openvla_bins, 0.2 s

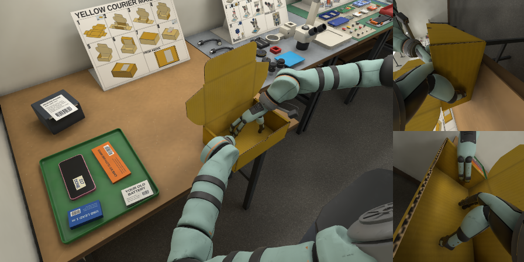R 172 6 876, -2 69 73, -98 14 -16, 81, tips 14 -5 103, 18 89 104, 3 90 105. L 58 49 810, -44 12 89, -78 44 -45, 6, tips 9 -31 104, 18 -49 104, 3 -50 104. Base. Camera 647, 0 -69 -72

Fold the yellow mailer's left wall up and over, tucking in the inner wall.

128 128 128 128 128 128 254 128 128 128 128 128 128 128 127 128 128 129 130 128 125 126 12 128 128 129 128 128 128 128 128 128 128 128 128
